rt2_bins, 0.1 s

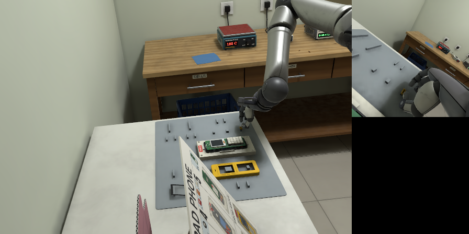R 319 -352 845, 30 -5 -95, -17 -99 0, 9, tips 15 24 91, 14 55 92, 6 37 62, -8 34 56. Base. Camera 696 491 1418, -16 -85 -50, -97 24 -9

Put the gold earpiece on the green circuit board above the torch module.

0 129 128 126 128 128 128 226 128 128 128 128 128 128 128 128 128 128 128 128 128 128 128
